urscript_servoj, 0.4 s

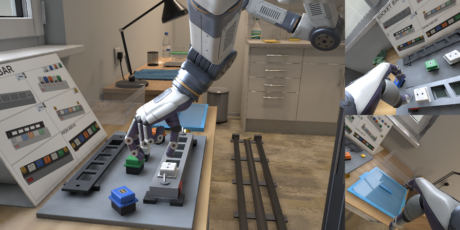R joints -35 23 39 136 46 -75 -8, 309 -410 235, 0 0 -100, 100 0 0, 96, tips 15 -12 123, 21 106 124, 4 106 125, -13 107 122, -28 104 102. L joints 61 52 -119 122 4 -75 118, 392 222 108, 1 0 -100, -97 -26 -1, 44, tips 15 -17 124, 23 -76 125, 6 -76 125, -10 -41 64, -22 -40 57. Torso joints 846. Base. Camera 275 823 368, 13 -95 -28, -99 -14 0
servoj([-0.6079, 0.4034, 0.6881, 2.3652, 0.8066, -1.3130, -0.1338]) # right
rq_move(0) # right
set_thumb([0.015, -0.012, 0.123]) # right
set_index([0.021, 0.106, 0.124]) # right
set_middle([0.004, 0.106, 0.125]) # right
set_ring([-0.013, 0.107, 0.122]) # right
set_little([-0.028, 0.104, 0.102]) # right
servoj([1.0731, 0.9005, -2.0820, 2.1237, 0.0661, -1.3056, 2.0653]) # left
rq_move(139) # left
set_thumb([0.015, -0.017, 0.124]) # left
set_index([0.023, -0.076, 0.125]) # left
set_middle([0.006, -0.076, 0.125]) # left
set_ring([-0.010, -0.041, 0.064]) # left
set_little([-0.022, -0.040, 0.057]) # left
set_torso([0.846])
set_base([0.000, 0.000, 0.0000])

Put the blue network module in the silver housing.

servoj([1.0527, 0.9040, -1.9738, 2.0467, 0.2266, -1.3950, 2.1767]) # left
set_index([0.023, -0.077, 0.125]) # left
set_middle([0.006, -0.077, 0.125]) # left
set_ring([-0.010, -0.040, 0.065]) # left
set_little([-0.021, -0.040, 0.059]) # left
